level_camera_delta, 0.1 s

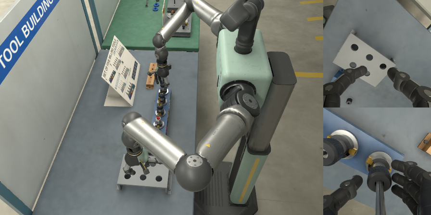R -47 1196 1238, 0 100 -1, -48 0 88, 46, tips 0 -33 145, 23 31 147, 0 31 147, -23 30 146. L -144 1031 557, -1 100 0, -90 -1 -44, 32, tips 0 26 145, 23 -103 129, 0 -24 146, -23 -102 129. Base. Camera 1346, -4 75 66, 100 5 0

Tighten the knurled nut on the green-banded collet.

R500501502500501500496t500503500i500497500m500496500r500497500 L500500500500500500501t500500500i500500500m500500500 B500500500
